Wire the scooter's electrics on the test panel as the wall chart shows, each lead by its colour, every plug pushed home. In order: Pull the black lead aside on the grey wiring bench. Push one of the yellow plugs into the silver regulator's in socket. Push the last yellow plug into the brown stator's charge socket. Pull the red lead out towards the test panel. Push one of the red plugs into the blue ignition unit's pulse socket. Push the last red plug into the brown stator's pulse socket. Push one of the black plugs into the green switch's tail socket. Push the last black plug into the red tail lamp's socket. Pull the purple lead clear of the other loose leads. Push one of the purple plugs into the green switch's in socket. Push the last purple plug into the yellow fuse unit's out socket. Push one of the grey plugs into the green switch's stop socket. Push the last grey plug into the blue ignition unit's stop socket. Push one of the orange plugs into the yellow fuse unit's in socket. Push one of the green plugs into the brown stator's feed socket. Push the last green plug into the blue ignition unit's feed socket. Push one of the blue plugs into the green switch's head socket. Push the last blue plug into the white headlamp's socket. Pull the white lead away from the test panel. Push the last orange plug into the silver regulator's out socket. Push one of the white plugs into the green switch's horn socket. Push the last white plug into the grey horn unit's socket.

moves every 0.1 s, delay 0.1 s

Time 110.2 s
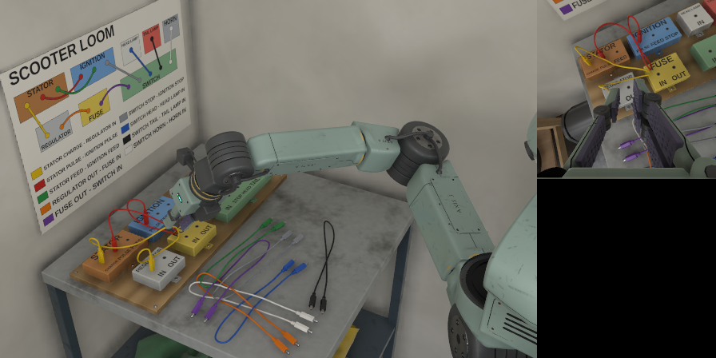C533 R458682491456581539580515559017e566651498

R553513488484518491500
R553516488483518491500
R552516488484519491500
R553517488484519491500
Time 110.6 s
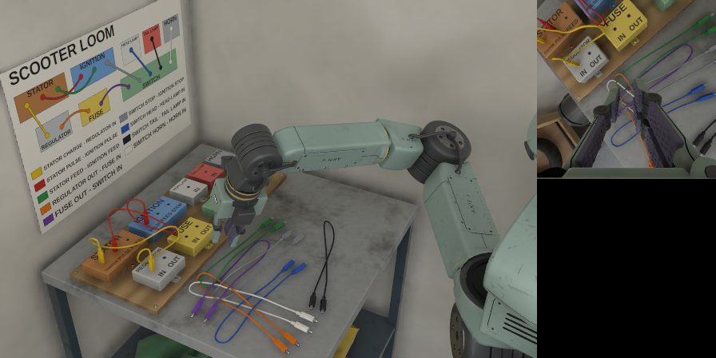C533 R480688486475593528594516532017e576652500

R553516489484518492500e534501499
R552516489485517492500e539495496
R553517489485516492500e540501495
R551519489486515493500
